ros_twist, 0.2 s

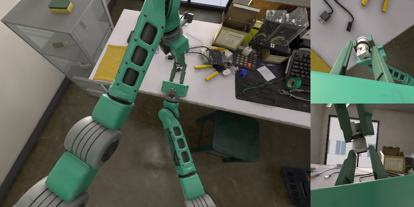R 624 -12 122, 82 0 58, -21 -93 29, 31. L 612 -1 145, 14 -31 -94, -73 -67 11, 43. Base. Camera 254 13 549, 35 8 -93, 23 -97 0

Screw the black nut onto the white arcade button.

right_twist: {linear: {x: 0.000, y: 0.000, z: 0.000}, angular: {x: 0.00, y: 0.00, z: 0.00}}
right_gripper: {position: 0.000}
left_twist: {linear: {x: -0.001, y: 0.001, z: 0.002}, angular: {x: -0.30, y: 0.66, z: 1.97}}
left_gripper: {position: 0.043}
cmd_vel: {linear: {x: 0.000, y: 0.000}, angular: {z: 0.00}}
